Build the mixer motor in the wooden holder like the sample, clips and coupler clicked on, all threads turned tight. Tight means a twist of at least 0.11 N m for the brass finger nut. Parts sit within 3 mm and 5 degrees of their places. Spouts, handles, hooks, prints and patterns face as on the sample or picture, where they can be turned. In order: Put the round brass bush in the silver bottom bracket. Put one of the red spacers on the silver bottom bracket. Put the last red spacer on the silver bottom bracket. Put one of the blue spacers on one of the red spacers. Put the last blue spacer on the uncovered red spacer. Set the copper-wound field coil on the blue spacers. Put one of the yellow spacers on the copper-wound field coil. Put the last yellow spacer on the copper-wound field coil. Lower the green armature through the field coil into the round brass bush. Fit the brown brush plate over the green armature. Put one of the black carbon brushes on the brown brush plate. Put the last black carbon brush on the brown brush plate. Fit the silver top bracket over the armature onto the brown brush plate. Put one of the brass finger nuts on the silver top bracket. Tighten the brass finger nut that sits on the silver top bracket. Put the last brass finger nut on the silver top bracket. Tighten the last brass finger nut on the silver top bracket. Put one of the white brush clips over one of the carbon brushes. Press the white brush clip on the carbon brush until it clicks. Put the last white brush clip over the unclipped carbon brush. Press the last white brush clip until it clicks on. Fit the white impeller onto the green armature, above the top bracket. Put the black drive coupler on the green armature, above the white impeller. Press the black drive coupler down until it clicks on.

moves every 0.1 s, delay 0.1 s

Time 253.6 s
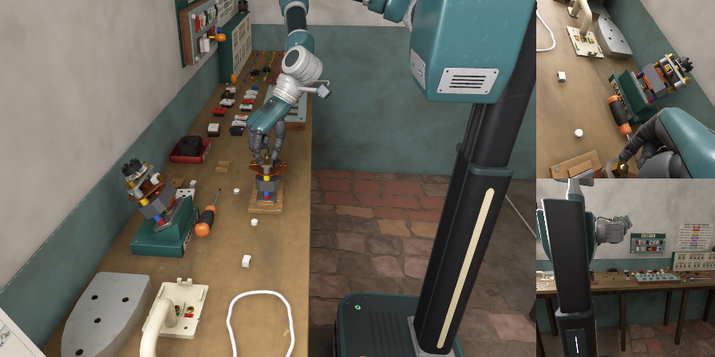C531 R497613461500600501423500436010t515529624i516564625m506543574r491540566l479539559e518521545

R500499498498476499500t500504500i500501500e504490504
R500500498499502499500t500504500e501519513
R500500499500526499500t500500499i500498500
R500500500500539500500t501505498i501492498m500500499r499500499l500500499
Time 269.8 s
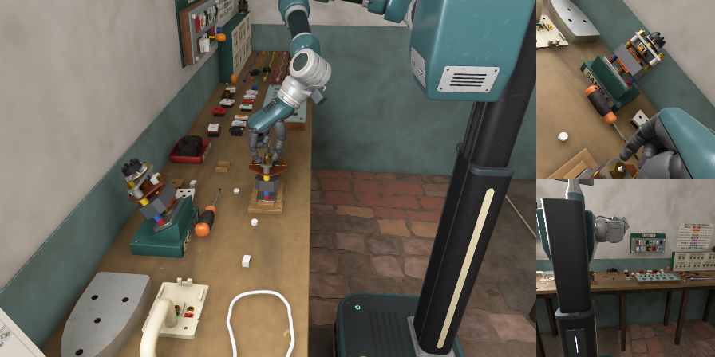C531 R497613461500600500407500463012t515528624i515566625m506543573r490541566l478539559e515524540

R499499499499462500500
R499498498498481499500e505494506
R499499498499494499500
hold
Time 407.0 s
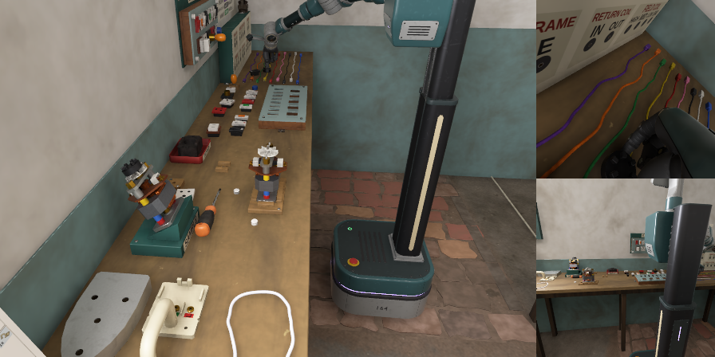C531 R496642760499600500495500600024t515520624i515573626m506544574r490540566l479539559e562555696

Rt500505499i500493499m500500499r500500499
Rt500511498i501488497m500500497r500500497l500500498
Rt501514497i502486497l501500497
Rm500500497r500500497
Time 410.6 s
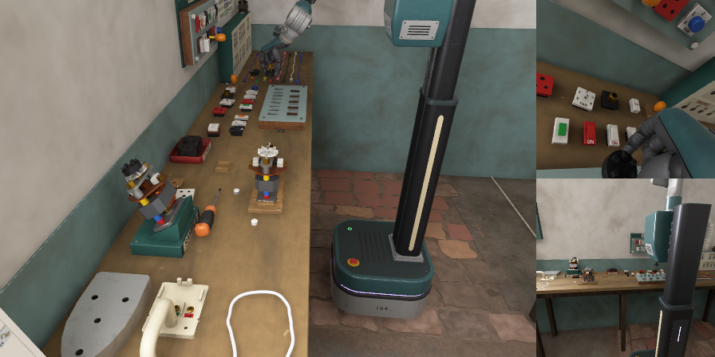C531 R500610627499600500418499557020t515522624i515570625m506545563r490542556l478542551e548537688

R503491444499489500500
R502490444500490500500
R503491445500490500500
R503491445500489500500t502513497
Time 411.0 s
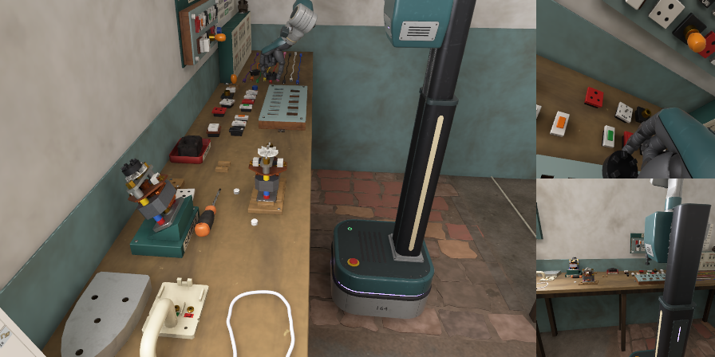C531 R500605603499600500410499544020t513523624i515570625m506545563r490543556l478542551e535532672

R503492444499489500500
R503491444499489500500
R503491444500489500500
R503491444500489500500
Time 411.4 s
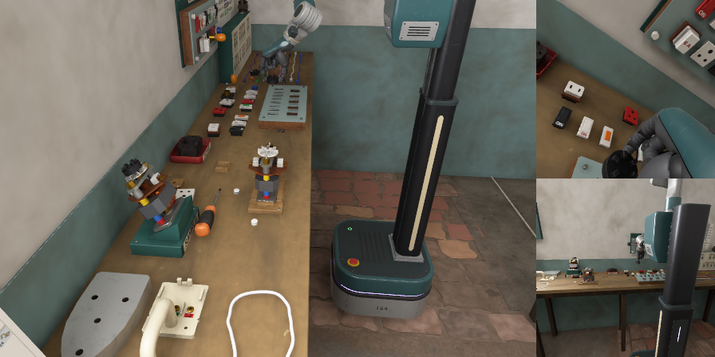C531 R501601579500600499404500528020t514523624i515570625m506545563r490543556l478542551e527531654

R503491444500489500500
R503491445500489500500
R503491444499489501500
R503492447499489501500e498513463
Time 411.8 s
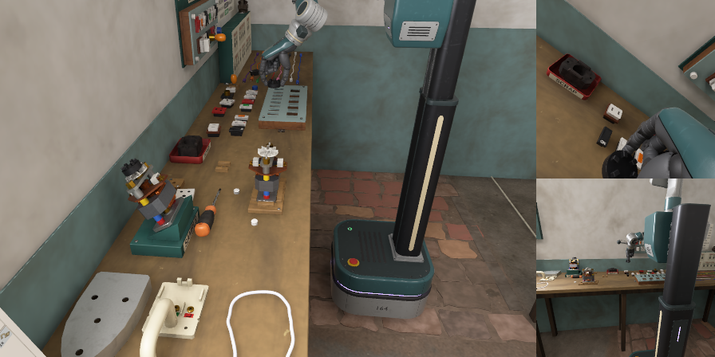C531 R502597555500600500401500512020t514523624i515570625m506545563r490543556l478542551e523530635

R502492451500490500500e498530469
R502494462500492500500
R502496474499495500500
R502498486499497501500
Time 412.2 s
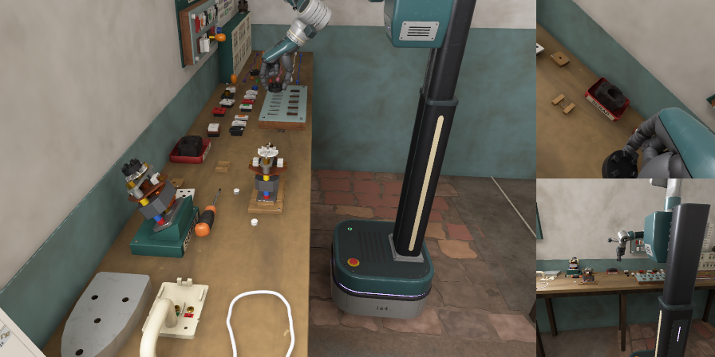C531 R502594536500600500400500499020t514523624i515570625m506545563r490543556l478542551e523537620

R501500495
hold
R501501500
hold
hold
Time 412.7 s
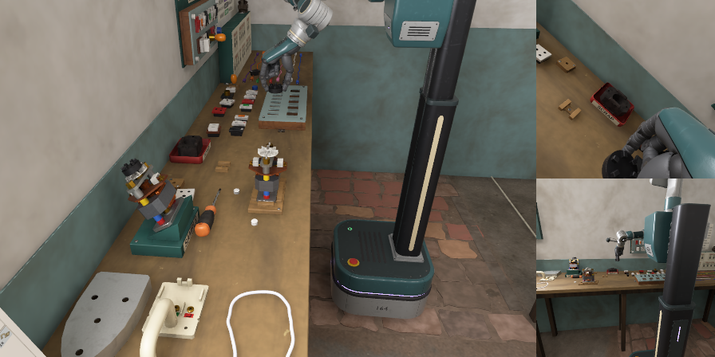C531 R502594534499600499400499497020t514523624i515570625m506545563r490543556l478542551e523537617

hold
R501502501
R501502502
hold
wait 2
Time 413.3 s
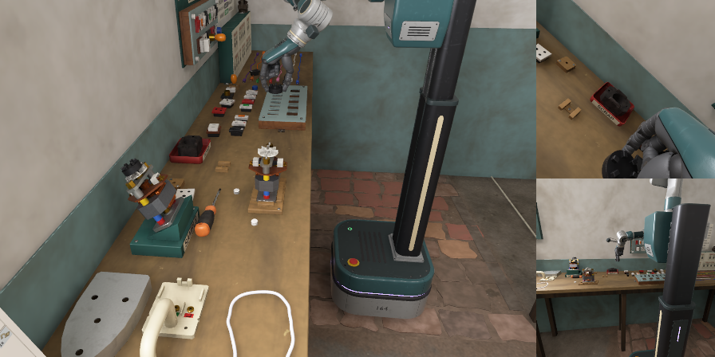C531 R502594534499600499400499497020t514523624i515570625m506545563r490543556l478542551e523537618

B500502500
B500509500
B500519500
B500530500
B500540501
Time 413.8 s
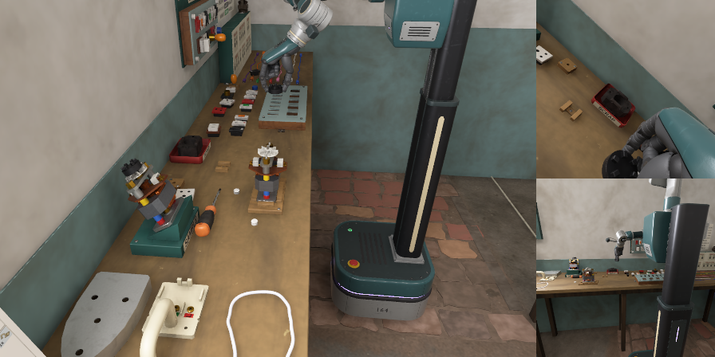C531 R502594532499600499400499497020t514523624i515570625m506545563r490543556l478542551e522537614

B500548501
Rt502513498 B499554500
B499557500
B500558500
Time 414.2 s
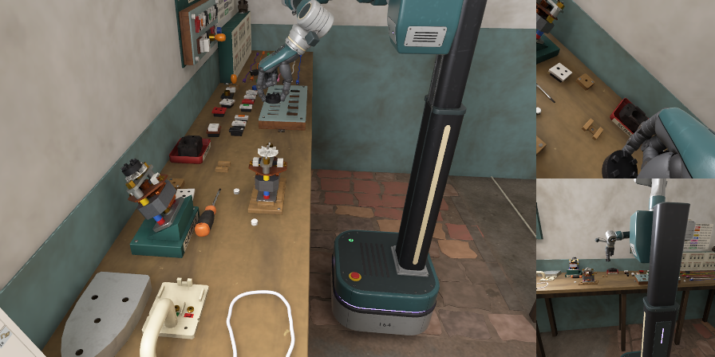C531 R500594511499600499400499497020t514523624i515570625m506545563r490543556l478542551e521537594

B500557501
B499554501
B499549500
B500542499
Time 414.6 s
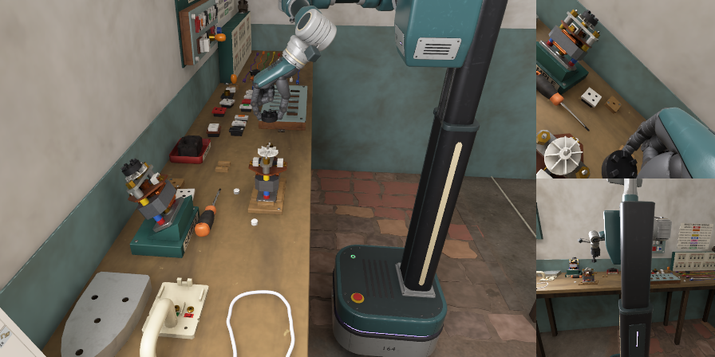C531 R497595483499600500400499497020t515522624i515570625m506545563r490543556l478542551e518537572

B500534500
B500524501
B500514501
hold
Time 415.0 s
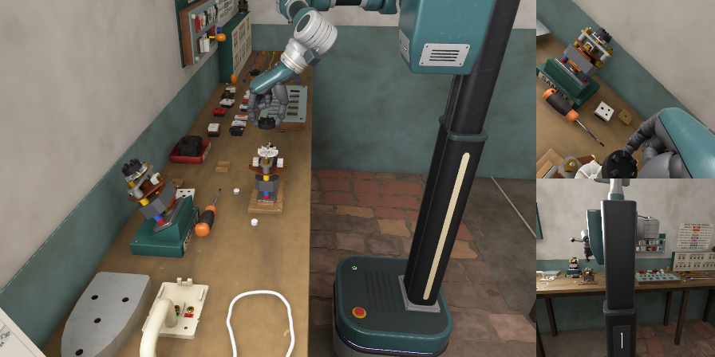C531 R496594470499600499400499497020t515522624i515570625m506545563r490543556l478542551e516536559

hold
hold
hold
hold
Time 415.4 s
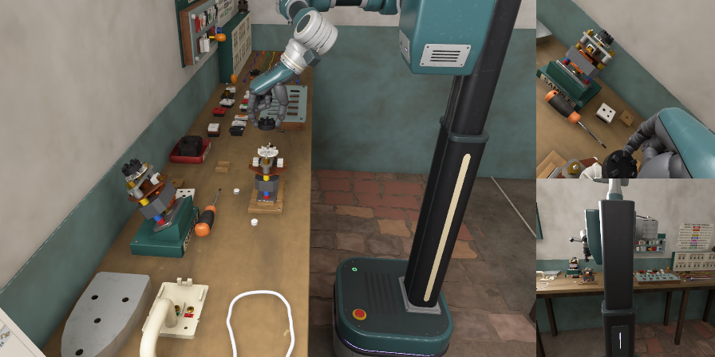C531 R496594470499600499400499497020t515522624i515570625m506545563r490543556l478542551e516536558

hold
hold
hold
R502503503
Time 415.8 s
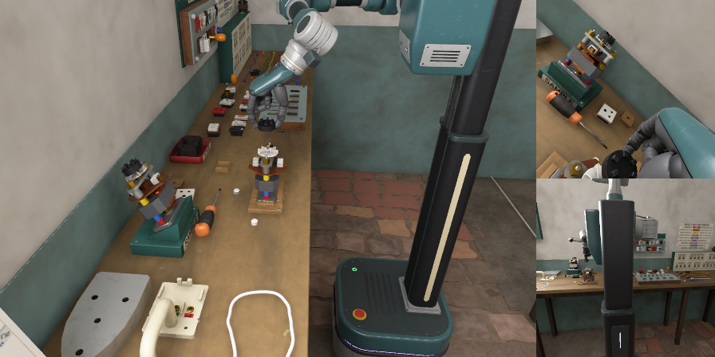C531 R496594469499600499400499497020t515522624i515570625m506545563r490543556l478542551e516536557

R503506503
R503507504e501517489
R502508504e502522489
R502508504e502519488
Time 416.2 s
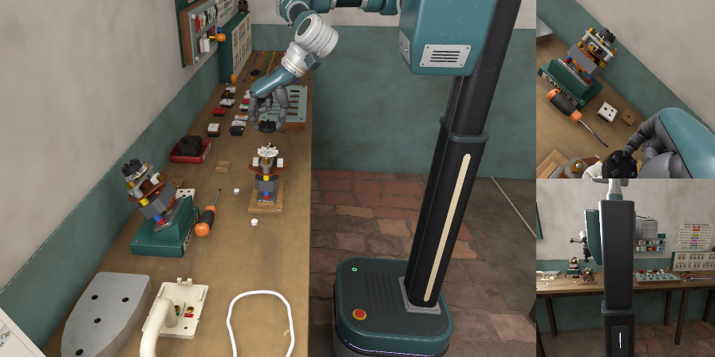C531 R497596470499600499400499497020t515522624i515570625m506545563r490543556l478542551e516539557

R502508503500500500500e502513488
R502510503e502515488
R501508502e503516486
R501508502
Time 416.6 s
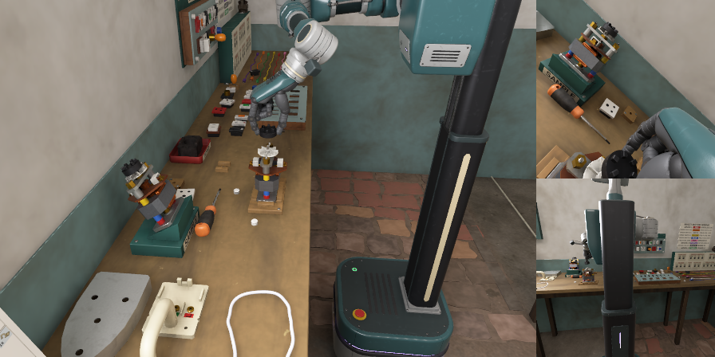C531 R497600470499600499400499497020t515522624i515570625m506545563r490543556l478542551e516546559

R501508502
R501508502
R501507502
R501505502
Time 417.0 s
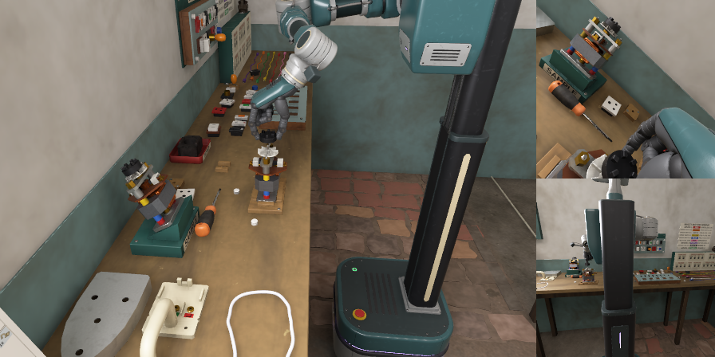C531 R497603471499600500400499497020t515522624i515570625m506545563r490543556l478542551e517549559

hold
hold
R502500501
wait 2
R501500502t500514497
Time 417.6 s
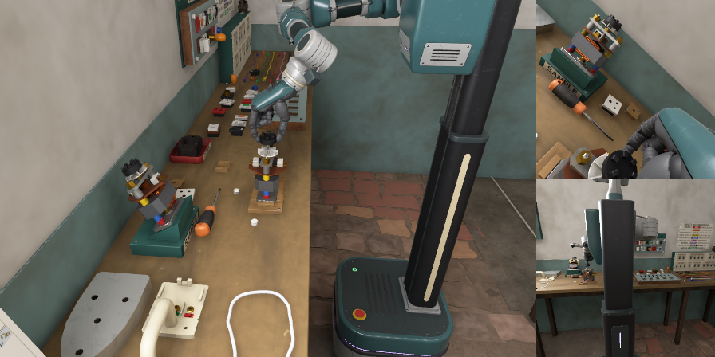C531 R497604471499600499400499497020t515522624i515570625m506545563r490543556l478542551e517550559

hold
hold
hold
R502500502
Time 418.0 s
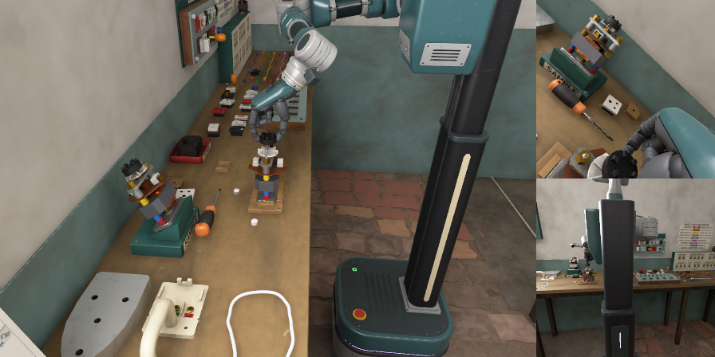C531 R497604471499600499400499497020t514523624i515570625m506545563r490543556l478542551e517550559

R502500503499499500500
R501500503498499501500
R501500503497498501500
R502502502498498501500
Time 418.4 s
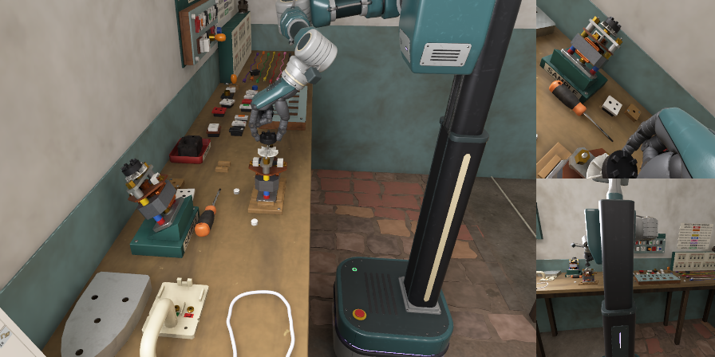C531 R497604471499600498400499496020t514523624i515570625m506545563r490543556l478542551e517550560

R501504502498499501500e502511489
R501506501e503515487
R501506501e503513485
R501506501e502509485
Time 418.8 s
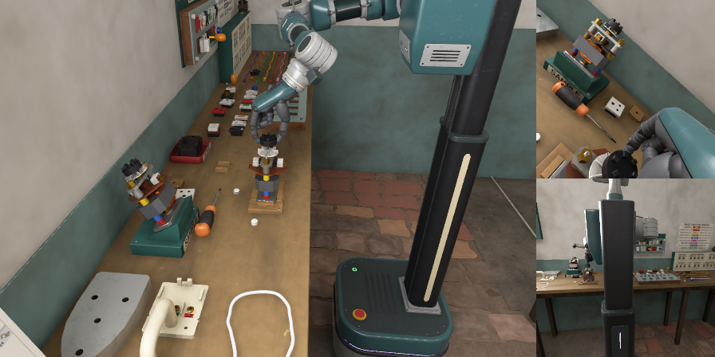C531 R497605471498600495400498494020t514523624i515570625m506545563r490543556l478542551e518554562

R501506502e502508486
R501506502
R501506502
hold
